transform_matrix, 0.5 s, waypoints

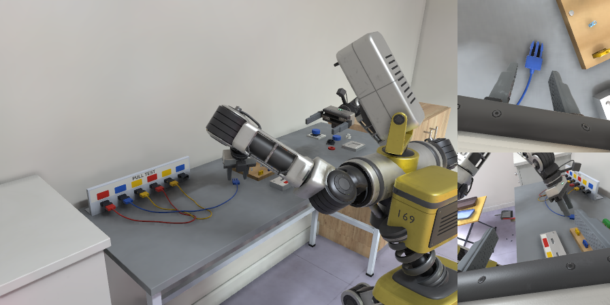R 415 -99 1008, -10 98 -18, 99 11 7, 110. L 513 197 841, 41 -18 -89, -39 -92 1, 46. Base. Camera -502 851 1405, 80 -48 -37, -52 -85 0
right matrix: -0.085 0.992 -0.098 0.415 0.173 0.112 0.978 -0.099 0.981 0.066 -0.181 1.008; gripper: 0.110
left matrix: 0.826 -0.386 0.410 0.513 -0.343 -0.922 -0.178 0.197 0.447 0.006 -0.894 0.841; gripper: 0.046
base: 0.000 0.000 0.000

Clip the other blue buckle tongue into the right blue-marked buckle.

right matrix: -0.085 0.992 -0.099 0.415 0.173 0.112 0.978 -0.099 0.981 0.066 -0.181 1.008
left matrix: 0.825 -0.391 0.408 0.526 -0.350 -0.921 -0.173 0.193 0.443 0.000 -0.896 0.816
